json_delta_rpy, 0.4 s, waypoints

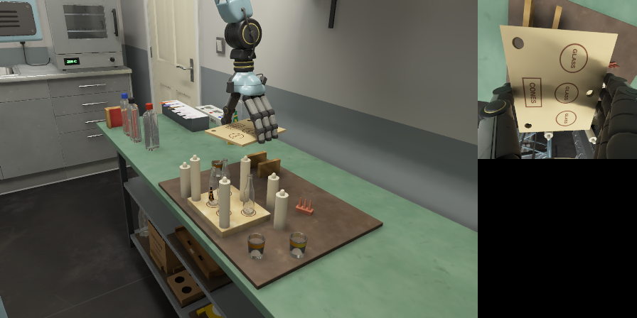R 648 -292 215, -1 -8 -100, -17 -98 8, 152, tips 0 -89 177, 30 90 178, 0 90 178, -30 90 178. Base. Camera -187 -835 550, 76 51 -40, 57 -82 2

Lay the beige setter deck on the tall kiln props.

{"arm": {"position": {"x": -48.9, "y": -13.8, "z": 5.5}, "rotation": {"roll": 0.2, "pitch": 0.0, "yaw": 25.9}, "grip": 0.92, "thumb": {"thumb_x": 0.0, "thumb_y": 34.5, "thumb_z": 7.5}, "index": {"index_x": 0.0, "index_y": -20.8, "index_z": 5.9}, "middle": {"middle_x": 0.0, "middle_y": -22.0, "middle_z": 6.0}, "ring": {"ring_x": 0.0, "ring_y": -20.7, "ring_z": 6.0}}}
